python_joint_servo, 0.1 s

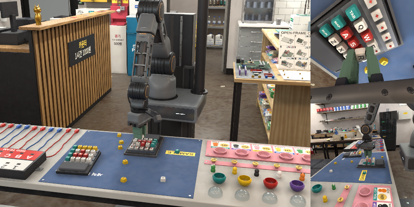R joints 1 29 129 1 22 -76, 404 -3 64, 0 0 -100, 97 -25 0, 17. Torso joints 462. Base. Camera 1700 434 651, -91 -26 -31, -28 96 0
arm.servo_j([0.011, 0.507, 2.249, 0.011, 0.382, -1.334])
arm.gripper.move(0.017)
torso.move(0.462)
base.move(0.000, 0.000, 0.000)

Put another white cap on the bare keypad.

arm.servo_j([0.075, 0.547, 2.164, -0.008, 0.431, -1.704])
arm.gripper.move(0.013)
